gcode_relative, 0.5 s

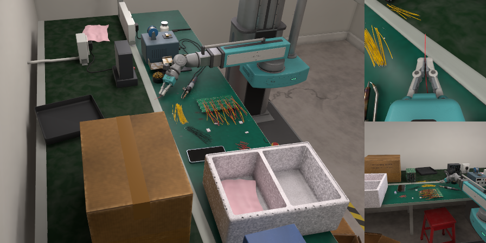R 202 -679 776, 64 -61 -46, -69 -72 0, 1. Camera 1736 -1051 1861, -74 24 -62, 28 96 3

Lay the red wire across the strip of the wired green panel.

G91 G1 X-0.1 Y0.0 Z39.9 A-0.2 B-0.2 C0.0 S0.0
